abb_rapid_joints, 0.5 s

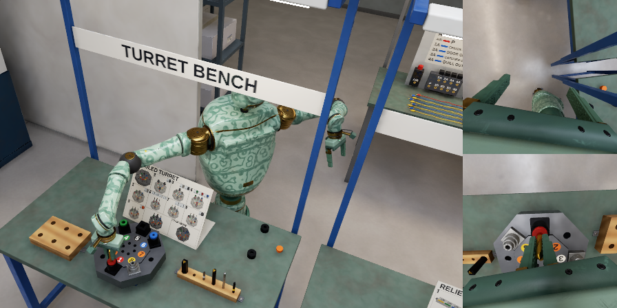R joints 90 93 -95 61 124 -98 40, 286 -735 181, 0 -1 -100, -68 -73 1, 11. L joints 73 86 -45 139 133 -125 111, 338 367 330, 31 11 -94, 30 -95 -1, 110. Torso joints 401. Base. Camera 1318 -885 1511, -65 43 -63, 50 86 7
T_ROB_R: MoveAbsJ [89.5,92.9,-94.6,60.9,124.3,-97.9,40.3], vmax, fine, tool0;
T_ROB_R: g_MoveTo 11.2;
T_ROB_L: MoveAbsJ [73.4,86.4,-45.1,138.8,133.0,-125.1,111.3], vmax, fine, tool0;
T_ROB_L: g_MoveTo 110.0;
Set_torso [400.8];
Set_base [0.0,0.0,0.0];

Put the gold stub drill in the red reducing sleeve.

T_ROB_R: MoveAbsJ [89.0,92.9,-95.0,60.9,124.1,-96.7,39.9], vmax, fine, tool0;
T_ROB_R: g_MoveTo 34.2;
T_ROB_L: MoveAbsJ [73.5,86.3,-45.1,138.8,133.0,-125.2,111.4], vmax, fine, tool0;
Set_base [0.2,-0.1,0.0];
